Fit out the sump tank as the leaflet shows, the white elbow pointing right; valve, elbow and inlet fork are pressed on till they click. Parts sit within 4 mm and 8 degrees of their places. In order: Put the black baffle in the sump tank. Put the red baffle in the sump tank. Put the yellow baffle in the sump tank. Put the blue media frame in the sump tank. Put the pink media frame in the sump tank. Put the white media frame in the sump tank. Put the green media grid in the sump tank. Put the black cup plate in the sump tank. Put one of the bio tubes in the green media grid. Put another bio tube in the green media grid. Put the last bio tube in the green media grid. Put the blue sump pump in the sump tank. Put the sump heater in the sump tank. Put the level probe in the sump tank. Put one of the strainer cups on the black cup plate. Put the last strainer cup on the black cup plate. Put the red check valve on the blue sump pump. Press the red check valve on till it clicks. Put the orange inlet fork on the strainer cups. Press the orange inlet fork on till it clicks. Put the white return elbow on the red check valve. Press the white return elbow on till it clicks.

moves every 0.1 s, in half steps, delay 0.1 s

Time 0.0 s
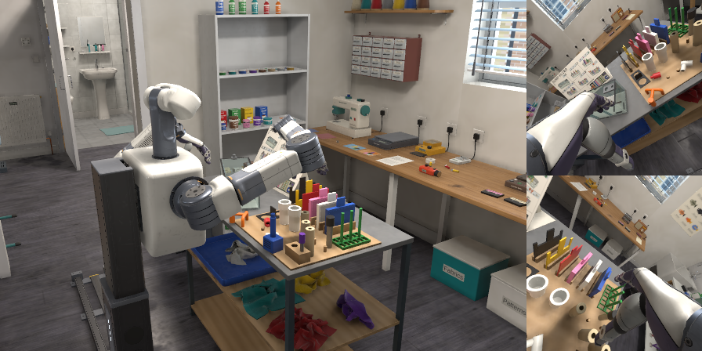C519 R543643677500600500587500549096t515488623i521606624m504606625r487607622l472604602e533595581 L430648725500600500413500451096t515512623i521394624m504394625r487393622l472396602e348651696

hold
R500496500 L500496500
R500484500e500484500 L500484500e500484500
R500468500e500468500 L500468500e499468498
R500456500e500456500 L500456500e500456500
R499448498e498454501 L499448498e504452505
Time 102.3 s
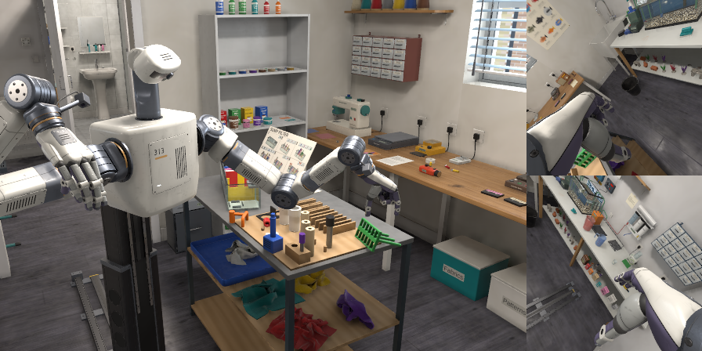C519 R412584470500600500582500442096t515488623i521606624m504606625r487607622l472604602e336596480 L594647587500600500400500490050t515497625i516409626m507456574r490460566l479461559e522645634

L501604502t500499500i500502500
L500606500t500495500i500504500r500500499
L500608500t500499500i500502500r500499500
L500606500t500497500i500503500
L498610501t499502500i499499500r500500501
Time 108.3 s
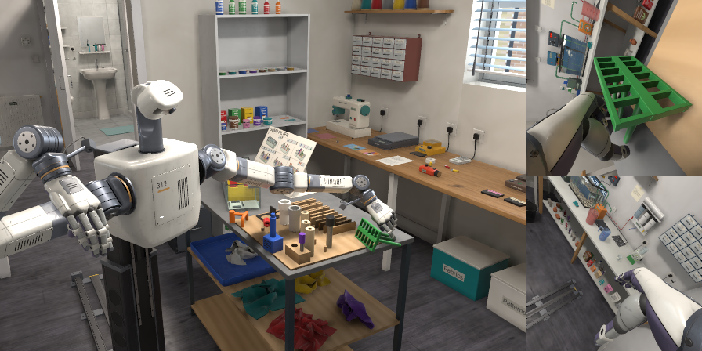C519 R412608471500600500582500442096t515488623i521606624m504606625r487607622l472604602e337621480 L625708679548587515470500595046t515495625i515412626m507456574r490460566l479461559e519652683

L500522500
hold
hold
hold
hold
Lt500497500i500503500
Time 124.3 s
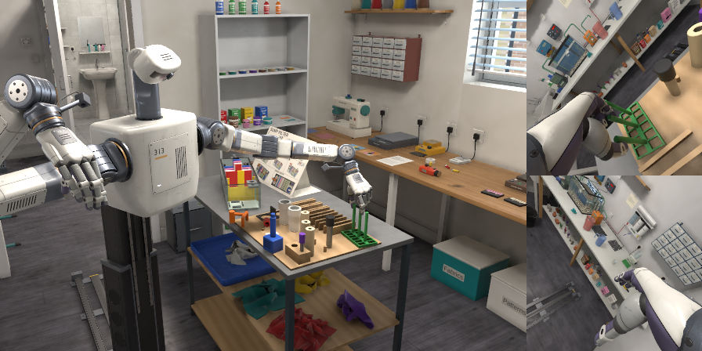C519 R412583471500600500581500442096t515488623i521606624m504606625r487607622l472604602e337596480 L594682681510599504465500594034t515489624i514423625m507456571r490460563l479461557e503624701

Lm500500497r500500497l500500498
L500498500m500500497r500500497l500500498
L500492500e504488505
L500484500m500500497r500499497l500499498
L501476502
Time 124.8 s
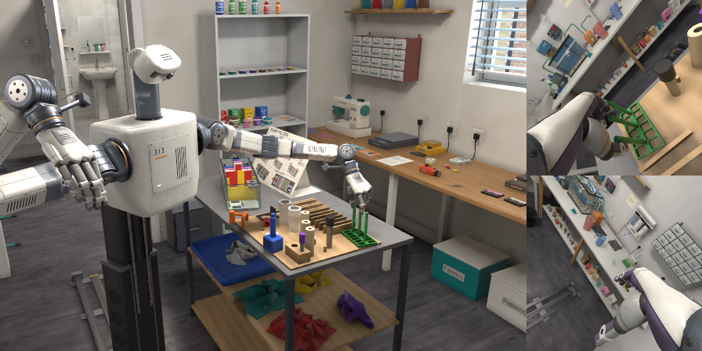C519 R412583471500600500581500442096t515488623i521606624m504606625r487607622l472604602e337596480 L594681680510599504465500594034t515489625i515424625m507456567r490460559l479460554e504623701

L500470500m500500497l500499498
L500468500
L500470500m500499498r499499499l500499499
L500478500
L500484500
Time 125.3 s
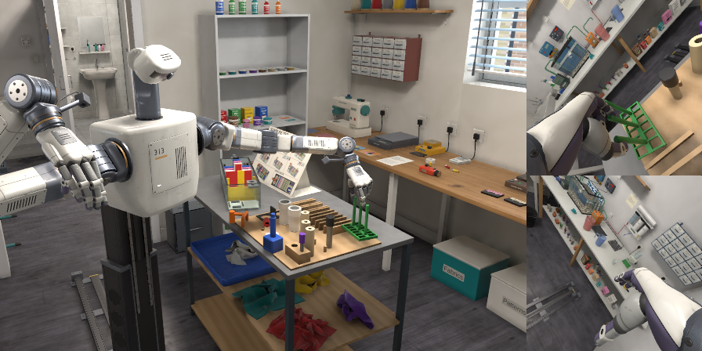C519 R412583471500600500582500442096t515488623i521606624m504606625r487607622l472604602e337596480 L594674681511599504465500594034t515489625i515424625m507456563r490459557l478459551e503619703

Lr500498499
hold
hold
hold
hold
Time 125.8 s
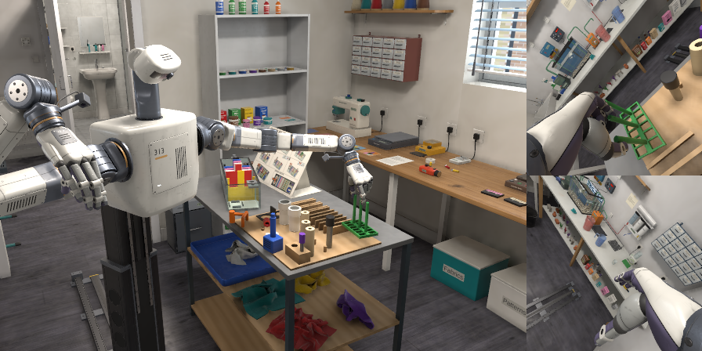C519 R412583471500600500582500442096t515488623i521606624m504606625r487607622l472604602e337596480 L594672681510599504465500594034t515489625i515424625m507455562r490457556l478458551e503618704

L500486500
L500470500
L500446500
L499428498
L497410499
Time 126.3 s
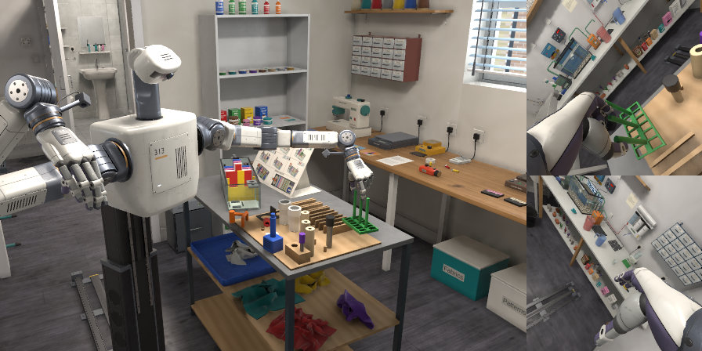C519 R412583471500600500582500442096t515488623i521606624m504606625r487607622l472604602e337596480 L594665681511599504465500594034t515489625i515424625m507455562r490457556l478458551e503615705

L498404501
L500410500
L500426500
L500448500
L500472500
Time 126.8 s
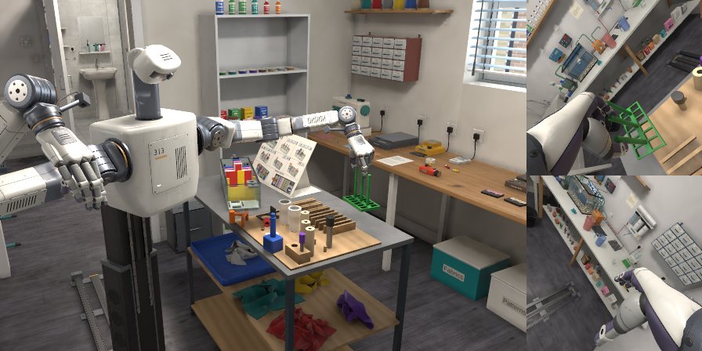C519 R412584471500600500582500442096t515488623i521606624m504606625r487607622l472604602e337596480 L594644681511599504465500594034t515489625i515424625m507455562r490457556l478458551e504608706

L500488500
hold
hold
hold
B496501507
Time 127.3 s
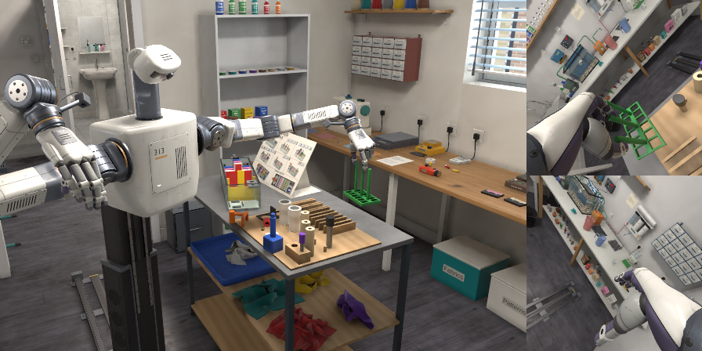C519 R412583471500600500581500442096t515488623i521606624m504606625r487607622l472604602e337596480 L594638681510599504465500594034t515489625i515424625m507455562r490457556l478458551e505606706

L500498500 B490504519
B484508532
L499500509498500501500 B478512544
B473515554
B470518562
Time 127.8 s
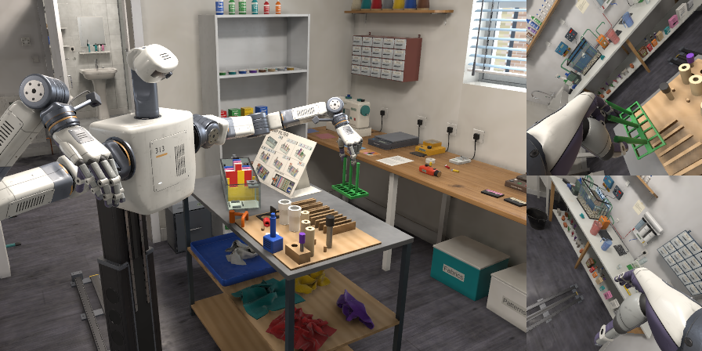C519 R420584477500600500586500450096t515488623i521606624m504606625r487607622l472604602e345596480 L583638703510599505457500590034t515489625i515424625m507455562r490457556l478458551e492606721

B469521569
B468523573
B469525575
B472526574
B475526570
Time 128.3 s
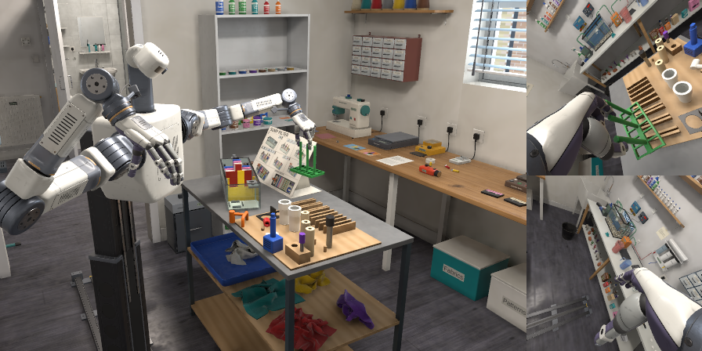C519 R444584504500600500597500474096t515488623i521606624m504606625r487607622l472604602e370596487 L542638765508599507434500576034t515489625i515424625m507455562r490457556l478458551e449606758

B479524564
B484521555
B488517545
B491513533
B495508521
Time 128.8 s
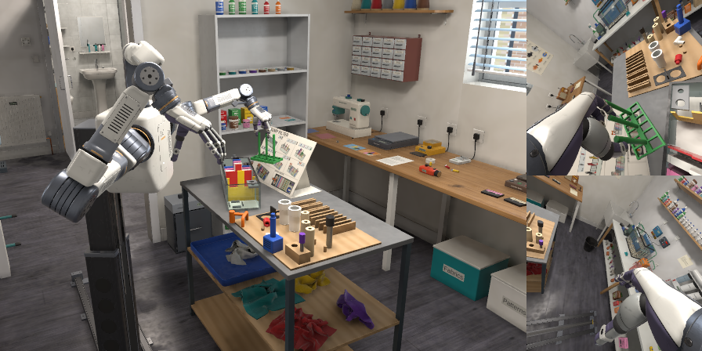C519 R462583535500600500600500497096t515488623i521606624m504606625r487607622l472604602e395596500 L498638810507599508419501559034t515489625i515424625m507455562r490457556l478458551e410606781

hold
hold
hold
hold
hold
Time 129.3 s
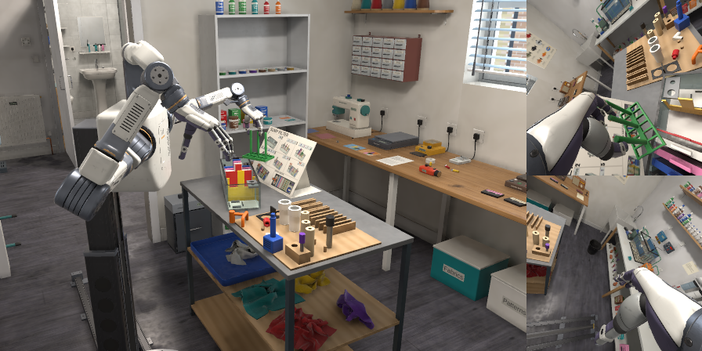C519 R465583539500600500600500500096t515488623i521606624m504606625r487607622l472604602e399596502 L491638816506599509417500556034t515489625i515424625m507455562r490457556l478458551e404605784

hold
hold
hold
hold
L496498493500496500500
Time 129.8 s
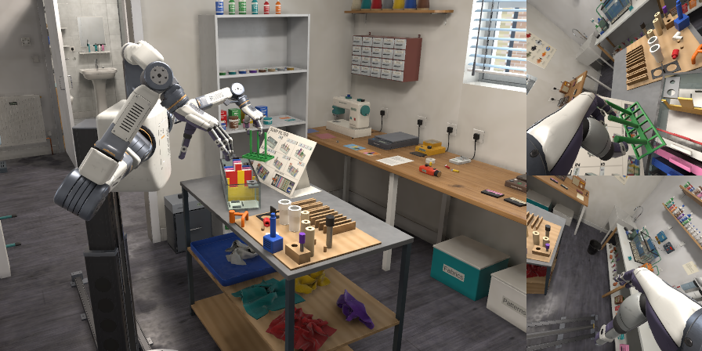C519 R465583539500600500600500500096t515488623i521606624m504606625r487607622l472604602e399596502 L491638816506599509417500556034t515489625i515424625m507455562r490457556l478458551e404605784

L491496490500492500500
L482496483500484500500
L475496474500476500500
L469494468500470500500
L463492463500468500500
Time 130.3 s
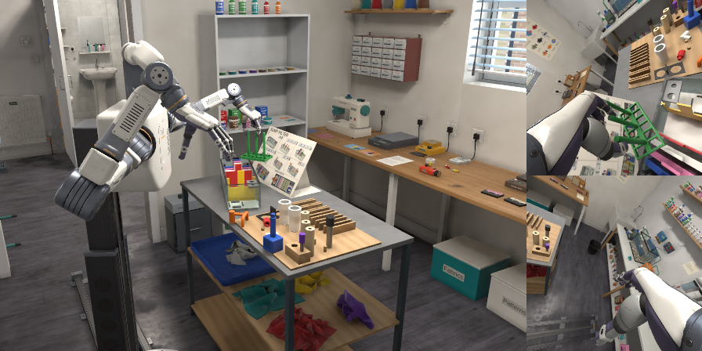C519 R465583539500600500600500500096t515488623i521606624m504606625r487607622l472604602e399596502 L487637812505599510411500545034t515489625i515424625m507455562r490457556l478458551e399616782

L461494462500466500500
L460494460500464500500
L463494462500464500500
L463496463499464503500
L465500463498466501500
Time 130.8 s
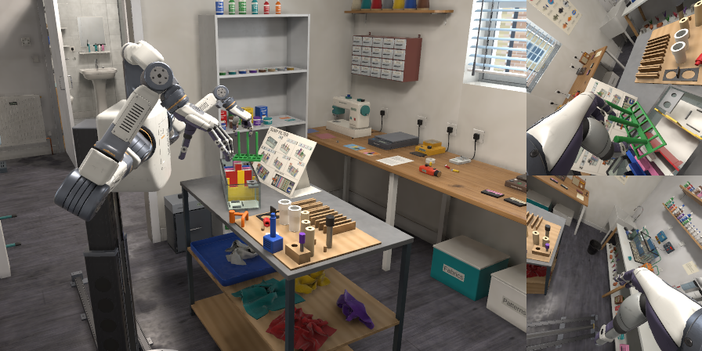C519 R465583539500600500600500500096t515488623i521606624m504606625r487607622l472604602e399596502 L477636802502599511401501514034t515489625i515424625m507455562r490457556l478458551e389631776

L466506465500468500500
L472514471500474500500
L481522479499482503500e476518483
L490526488498490501500e481512487
R500500500 L496522495500496500500
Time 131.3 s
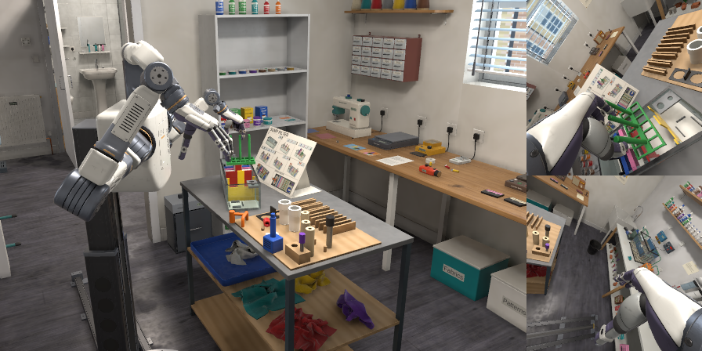C519 R465583539500600500600500500096t515488623i521606624m504606625r487607622l472604602e399596502 L469638794499599511401500488034t515489625i515424625m507455562r490457556l478458551e382638770

L497512499
hold
hold
hold
hold
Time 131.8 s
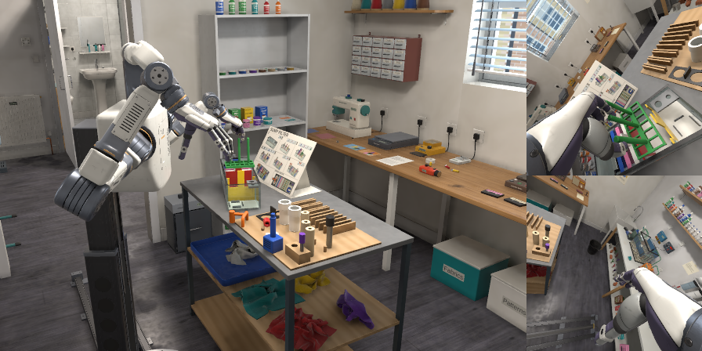C519 R465583539500600500600500500096t515488623i521606624m504606625r487607622l472604602e399596502 L468641793498599511401500485034t515489625i515424625m507455562r490457556l478458551e380640768

hold
hold
L502500499
hold
hold
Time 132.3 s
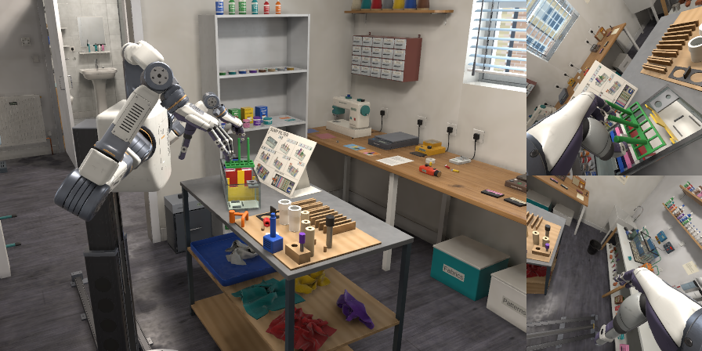C519 R465583539500600500600500500096t515488623i521606624m504606625r487607622l472604602e399596502 L468641793498599511401500485034t515489625i515424625m507455562r490457556l478458551e380640768

hold
hold
L500500500
L500504500
L499510498501500497500
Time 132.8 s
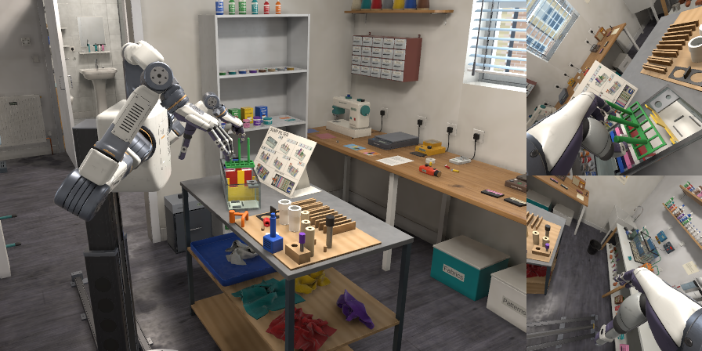C519 R465583539500600500600500500096t515488623i521606624m504606625r487607622l472604602e399596502 L468641793498599511401500485034t515489625i515424625m507455562r490457556l478458551e380640768

L499516498
L499520498
L498524501499500498500
L498524501
L498522501501500497500
